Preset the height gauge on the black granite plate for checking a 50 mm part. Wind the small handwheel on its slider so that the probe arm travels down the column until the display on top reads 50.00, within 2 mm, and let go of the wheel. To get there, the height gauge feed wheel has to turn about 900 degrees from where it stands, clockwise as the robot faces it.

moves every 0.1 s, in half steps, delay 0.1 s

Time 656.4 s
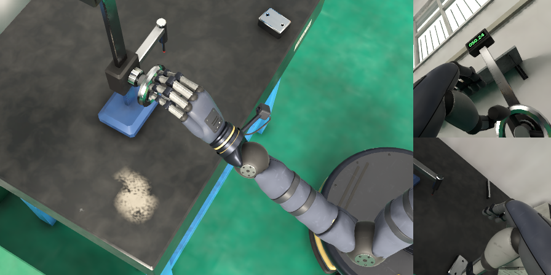C566 R536720443500600500414500551096t515488623i521606624m504606625r487607622l472604602e619693479 L485731380416515552512599492050t516484624i521420625m504419625r488419622l472417609e589781315

L503500498t501504500i500496500m500497500r500497500l500497500
L509502488t501515500i500488500m500488500r500488500l501492500
L519502473t501526499i500480500m500481500r500484500l500487497
L546502455t500525498i500479499m500478500r500478500l500485494
L572502445t499515498l500488495
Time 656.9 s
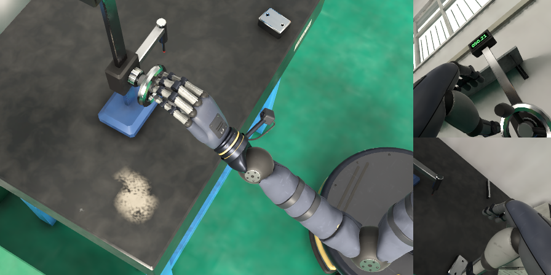C566 R536720443500600500414500551096t515488623i521606624m504606625r487607622l472604602e619693479 L488732376416515552512599492084t517503624i521403626m504404625r487405622l473406607e592782312

L585502440m500493500l500492496
L589500442t499500500l500497499
L578500451l499498499
L558500465
L530500480
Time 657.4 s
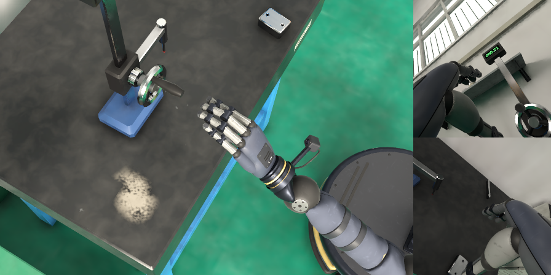C566 R536720443500600500414500551096t515488623i521606624m504606625r487607622l472604602e619693479 L510732362416515552512599492096t515513623i521394624m504394625r487393622l472396603e613783298

hold
hold
hold
hold
hold
hold
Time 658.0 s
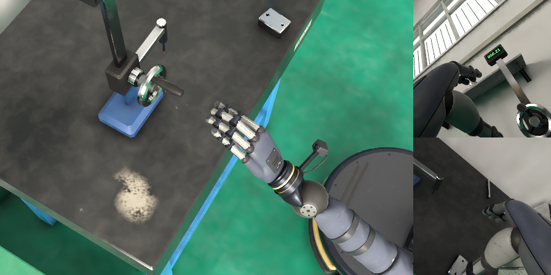C566 R536720443500600500414500551096t515488623i521606624m504606625r487607622l472604602e619693479 L512732360416515552512599492096t515512623i521394624m504394625r487393622l471395602e617782296

hold
hold
hold
L502500499
hold
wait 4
